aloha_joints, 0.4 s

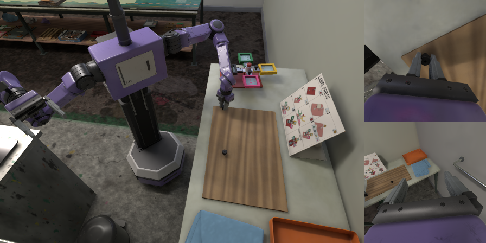R joints -15 61 -109 128 70 96 -32, 400 -414 495, 87 34 -36, 37 -93 3, 94. L joints 101 92 53 119 54 79 105, 365 409 35, 0 -1 -100, 99 15 0, 24. Torso joints 801. Base. Camera 993 -256 986, -55 31 -77, 55 83 -5
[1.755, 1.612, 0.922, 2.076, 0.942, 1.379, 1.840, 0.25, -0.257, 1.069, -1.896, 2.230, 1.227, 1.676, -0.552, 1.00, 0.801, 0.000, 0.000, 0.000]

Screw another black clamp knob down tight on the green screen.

[1.794, 1.669, 0.972, 2.119, 0.921, 1.493, 1.774, 0.00, -0.257, 1.068, -1.894, 2.230, 1.228, 1.678, -0.553, 1.00, 0.801, 0.000, 0.000, 0.000]
